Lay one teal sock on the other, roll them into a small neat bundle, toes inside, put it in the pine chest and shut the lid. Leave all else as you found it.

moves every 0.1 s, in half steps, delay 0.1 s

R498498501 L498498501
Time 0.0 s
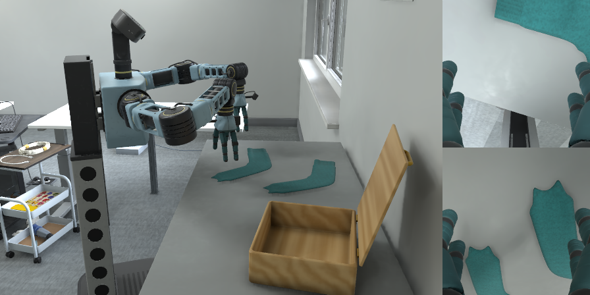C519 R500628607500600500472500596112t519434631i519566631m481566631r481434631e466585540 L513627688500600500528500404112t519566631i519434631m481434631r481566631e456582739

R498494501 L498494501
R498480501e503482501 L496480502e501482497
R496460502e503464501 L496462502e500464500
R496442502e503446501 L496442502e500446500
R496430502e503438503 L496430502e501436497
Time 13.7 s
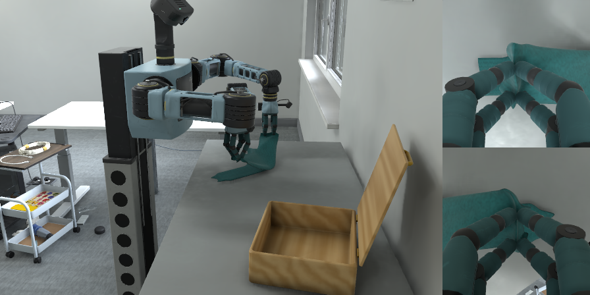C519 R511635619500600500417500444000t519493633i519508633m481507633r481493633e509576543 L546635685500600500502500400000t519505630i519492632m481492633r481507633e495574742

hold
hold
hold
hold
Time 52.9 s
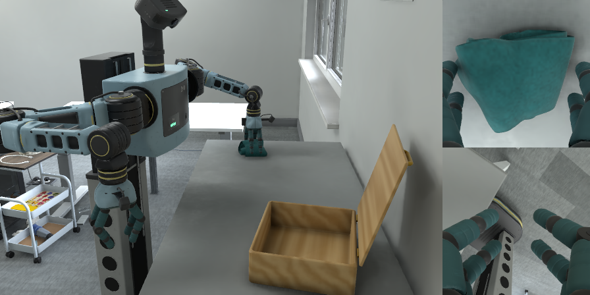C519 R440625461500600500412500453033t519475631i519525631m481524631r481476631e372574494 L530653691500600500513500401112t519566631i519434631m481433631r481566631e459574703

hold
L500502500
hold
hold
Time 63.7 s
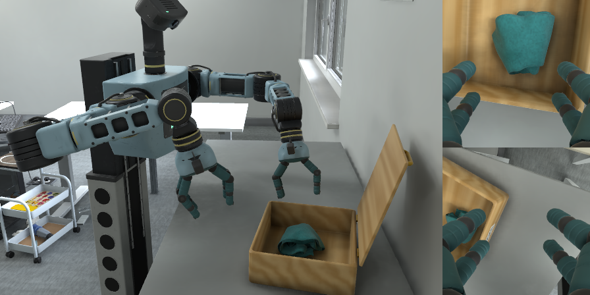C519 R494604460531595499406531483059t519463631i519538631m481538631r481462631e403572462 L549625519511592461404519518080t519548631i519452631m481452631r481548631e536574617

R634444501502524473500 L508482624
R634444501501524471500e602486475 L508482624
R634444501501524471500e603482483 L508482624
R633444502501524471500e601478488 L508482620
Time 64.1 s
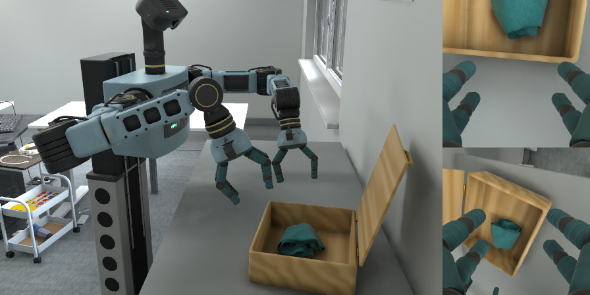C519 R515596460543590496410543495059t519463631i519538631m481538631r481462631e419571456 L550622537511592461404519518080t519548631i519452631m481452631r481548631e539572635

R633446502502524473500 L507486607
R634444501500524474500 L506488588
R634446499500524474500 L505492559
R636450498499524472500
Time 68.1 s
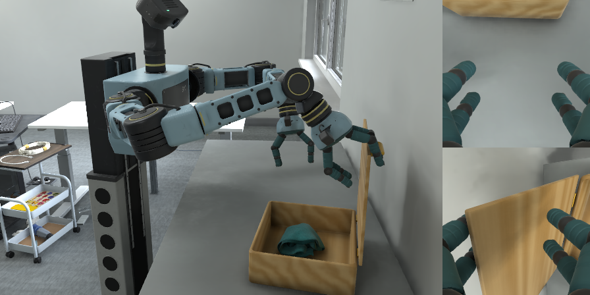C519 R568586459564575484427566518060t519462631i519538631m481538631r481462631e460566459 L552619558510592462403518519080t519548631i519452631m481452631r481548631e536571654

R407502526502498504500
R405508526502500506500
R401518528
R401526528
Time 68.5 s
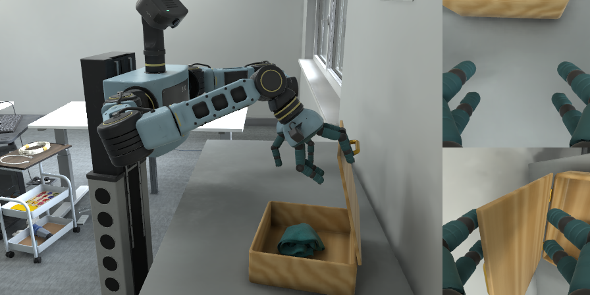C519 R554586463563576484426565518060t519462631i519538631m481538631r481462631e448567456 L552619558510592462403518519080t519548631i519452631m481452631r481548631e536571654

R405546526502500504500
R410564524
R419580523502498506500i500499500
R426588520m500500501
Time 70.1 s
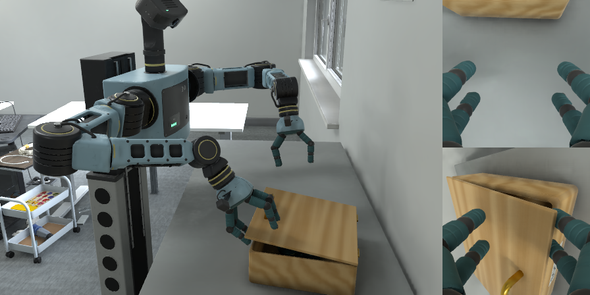C519 R519628471559579485423561519060t519462631i519538631m481538631r481462631e414572457 L552619557510592462403518519080t519548631i519452631m481452631r481548631e536571654

R493534505
R495528504
R497520503
R496510502
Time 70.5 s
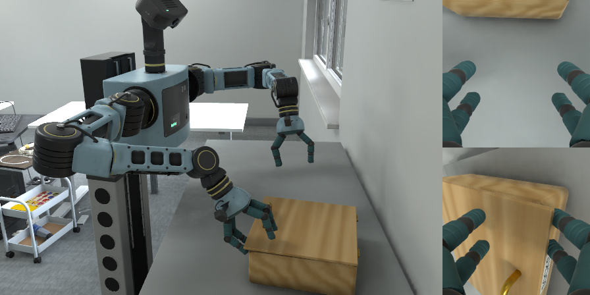C519 R518635472559580486423561519060t519462631i519538631m481538631r481462631e415573457 L552619557510592462403518519080t519548631i519452631m481452631r481548631e536571654

hold
Ri500501500
hold
hold
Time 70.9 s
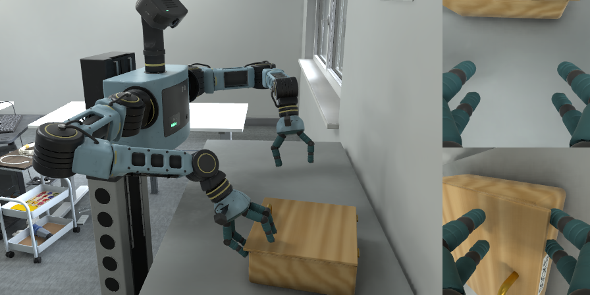C519 R517636472559580486423560519059t519462631i519537631m481538631r481462631e415573457 L552619558510592462403518519080t519548631i519452631m481452631r481548631e536571654

R484484504503500514500t500495500i500505500m500505500r500495500
R473468509508500529500i500505500
R473444509510500539500
R486426508511498543500
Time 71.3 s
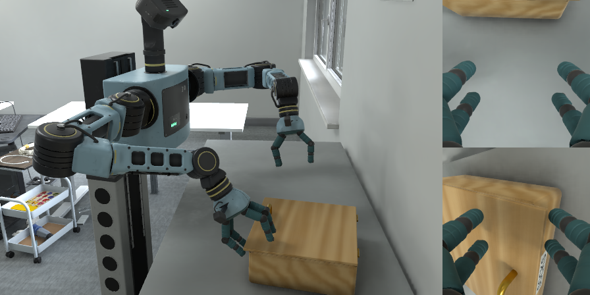C519 R515634472552584487418554521067t519458631i519541631m481541631r481459631e415573457 L552619557510592462403518519080t519548631i519452631m481452631r481548631e536571654

R498414505511498543500
R504412505511498543500
R504432505509498531500
hold
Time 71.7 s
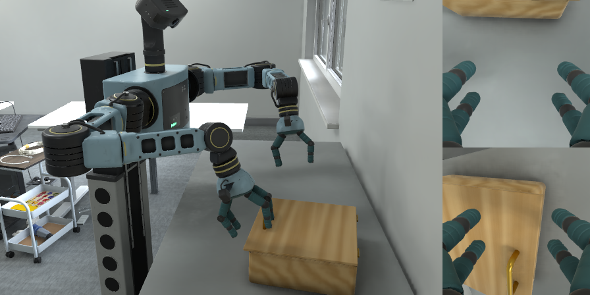C519 R514623472535593491410536523069t519457631i519543631m481543631r481457631e421573455 L552619557510592462403518519080t519548631i519452631m481452631r481548631e536571654

R500480504
hold
hold
hold
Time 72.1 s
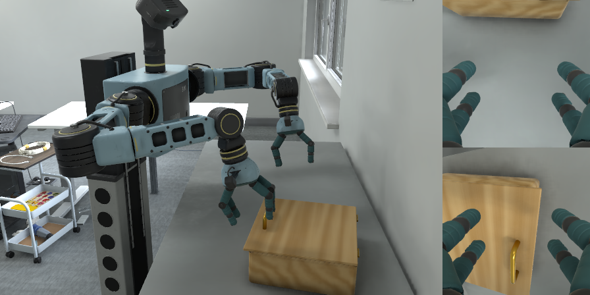C519 R514618473527596494407528523069t519457631i519543631m481543631r481457631e426573455 L552619558510592462403518519080t519548631i519452631m481452631r481548631e536571654

hold
hold
hold
hold
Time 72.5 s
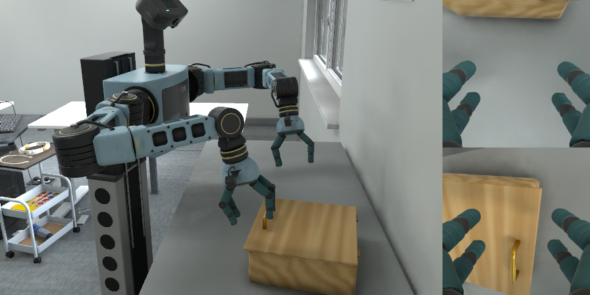C519 R514618473527596494407528523069t519457631i519543631m481543631r481457631e426573454 L552619557510592462403518519080t519548631i519452631m481452631r481548631e536571654

hold
hold
hold
hold
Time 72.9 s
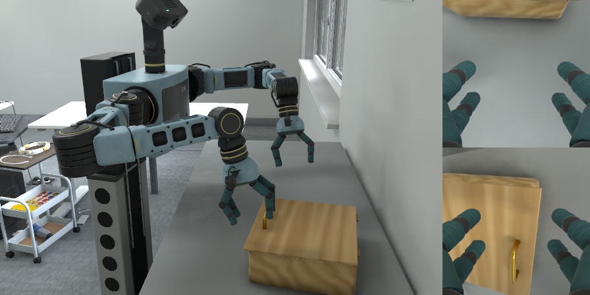C519 R514618473527596494407528523069t519457631i519543631m481543631r481457631e426573454 L552619557510592462403518519080t519548631i519452631m481452631r481548631e536571654

hold
hold
hold
hold
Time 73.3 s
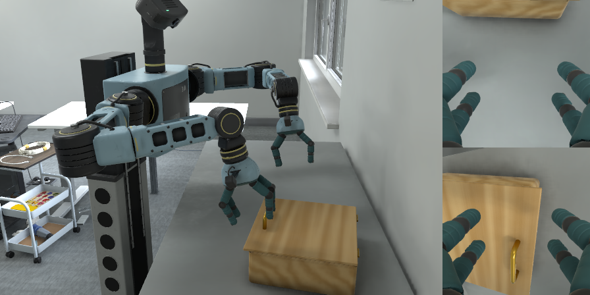C519 R514618473527596494407528523069t519457631i519543631m481543631r481457631e426573454 L552619557510592462403518519080t519548631i519452631m481452631r481548631e536571654

hold
hold
hold
hold
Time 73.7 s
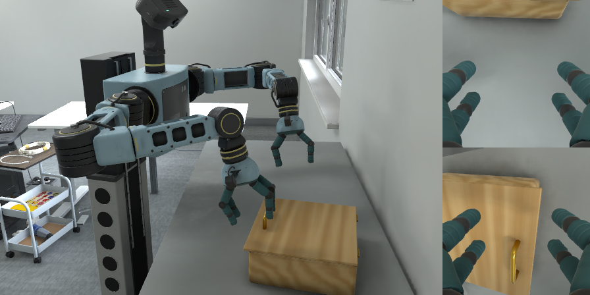C519 R514618473527596494407528523069t519457631i519543631m481543631r481457631e426573454 L552619557510592462403518519080t519548631i519452631m481452631r481548631e536571654

done
